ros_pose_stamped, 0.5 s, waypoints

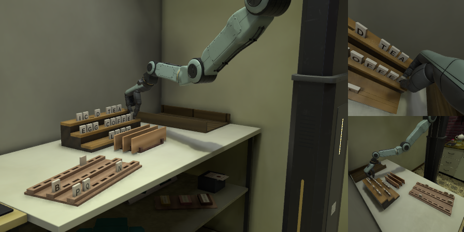R 841 -188 102, 5 0 -100, 100 -2 5, 0, tips 19 43 149, 22 66 151, 8 54 78, -14 51 70. Base. Camera -456 1198 477, 59 -78 -20, -80 -60 1
pose: {position: {x: 0.8410, y: -0.1880, z: 0.1020}, orientation: {x: 0.715, y: 0.699, z: 0.016, w: 0.018}}
gripper: {position: 0.0000}
thumb: {thumb_x: 0.0193, thumb_y: 0.0426, thumb_z: 0.1486}
index: {index_x: 0.0221, index_y: 0.0662, index_z: 0.1507}
middle: {middle_x: 0.0078, middle_y: 0.0538, middle_z: 0.0782}
ring: {ring_x: -0.0141, ring_y: 0.0511, ring_z: 0.0697}
base: {forward: 0.0000, left: 0.0000, turn_left: 0.000}

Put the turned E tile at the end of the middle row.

pose: {position: {x: 0.8411, y: -0.1881, z: 0.1065}, orientation: {x: 0.715, y: 0.699, z: 0.016, w: 0.018}}
gripper: {position: 0.0051}
thumb: {thumb_x: 0.0191, thumb_y: 0.0364, thumb_z: 0.1487}
index: {index_x: 0.0210, index_y: 0.0731, index_z: 0.1507}
middle: {middle_x: 0.0078, middle_y: 0.0534, middle_z: 0.0784}
ring: {ring_x: -0.0141, ring_y: 0.0512, ring_z: 0.0698}
